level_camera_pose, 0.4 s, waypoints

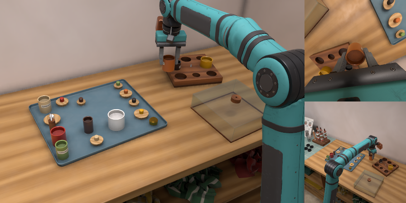R 93 622 1129, 0 100 -1, -99 0 -13, 50. Base. Camera 748, 3 59 81, 100 -4 0
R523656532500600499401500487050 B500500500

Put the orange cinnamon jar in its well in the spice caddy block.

R538658542500600500401500487040
